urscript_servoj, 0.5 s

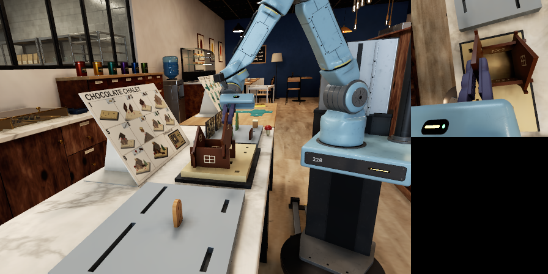R joints 34 25 -16 124 -80 -60 -122, 467 -248 985, 70 27 -66, 36 -93 0, 6. Torso joints 505. Base. Camera 1069 142 1132, -76 -59 -27, -61 79 -5
servoj([0.6015, 0.4424, -0.2868, 2.1672, -1.3935, -1.0522, -2.1257])
rq_move(233)
set_torso([0.505])
set_base([0.000, 0.000, 0.0000])

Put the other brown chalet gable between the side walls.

servoj([0.6134, 0.5050, -0.2755, 2.1871, -1.3180, -1.0530, -2.2299])
rq_move(238)
